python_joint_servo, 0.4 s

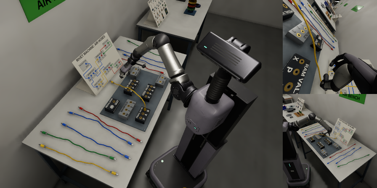R joints 10 127 84 87 50 -53 -139, 157 -611 132, 10 -13 -99, 99 11 8, 16, tips 14 20 91, 14 59 92, 6 37 63, -9 34 55. Torso joints 831. Base. Camera 671 264 1118, -40 -52 -76, -82 57 4
arm.servo_j([0.178, 2.216, 1.458, 1.516, 0.872, -0.918, -2.418])
arm.gripper.move(0.016)
arm.move_thumb(0.014, 0.020, 0.091)
arm.move_index(0.014, 0.059, 0.092)
arm.move_middle(0.006, 0.037, 0.063)
arm.move_ring(-0.009, 0.034, 0.055)
torso.move(0.831)
base.move(0.000, 0.000, 0.000)

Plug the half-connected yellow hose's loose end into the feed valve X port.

arm.servo_j([0.222, 2.007, 1.562, 1.247, 0.878, -0.697, -2.591])
arm.move_thumb(0.014, 0.019, 0.091)
